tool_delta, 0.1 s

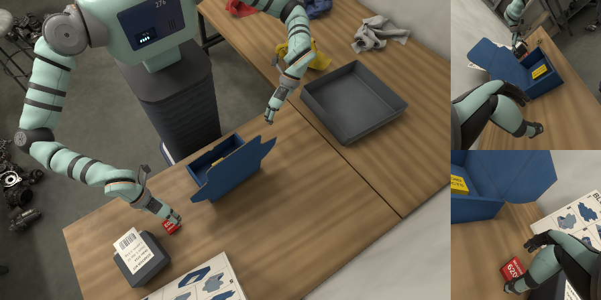R -232 800 183, 0 100 1, 83 0 -56, 67, tips 13 -1 105, 18 79 106, 4 79 106. L 119 720 497, 0 100 -1, 56 1 83, 44, tips 13 -11 105, 18 -68 105, 3 -68 105. Base. Camera 1710, -6 89 45, 100 6 0

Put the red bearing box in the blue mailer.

R484504505500499508500t500500500i500500500m500500500 L500500500500500500501t500500500i500500500m500500500 B500500500
